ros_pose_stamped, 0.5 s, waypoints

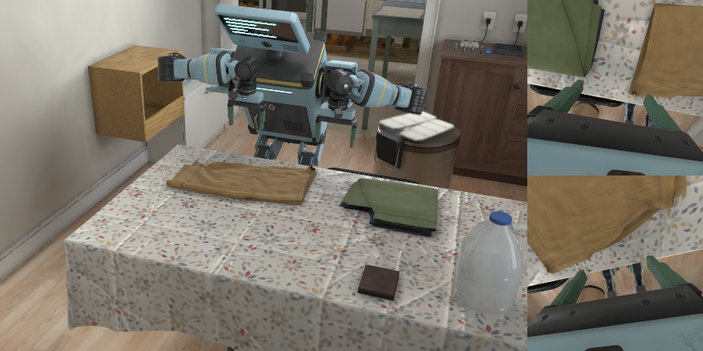R 424 -15 913, 0 0 -100, 0 -100 0, 107. L 456 321 913, 0 0 -100, 0 -100 0, 108. Base. Camera 2232 667 1690, -84 -28 -45, -33 94 2
right_pose: {position: {x: 0.4236, y: -0.0147, z: 0.9126}, orientation: {x: 1.000, y: -0.001, z: 0.001, w: 0.001}}
right_gripper: {position: 0.1066}
left_pose: {position: {x: 0.4556, y: 0.3214, z: 0.9128}, orientation: {x: 1.000, y: 0.001, z: 0.002, w: 0.001}}
left_gripper: {position: 0.1077}
base: {forward: 0.0000, left: 0.0000, turn_left: 0.000}

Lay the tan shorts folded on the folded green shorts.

right_pose: {position: {x: 0.4313, y: 0.0013, z: 0.9079}, orientation: {x: 1.000, y: -0.001, z: 0.000, w: 0.001}}
right_gripper: {position: 0.0845}
left_pose: {position: {x: 0.5161, y: 0.2662, z: 0.9096}, orientation: {x: 1.000, y: 0.000, z: 0.000, w: 0.000}}
left_gripper: {position: 0.0847}
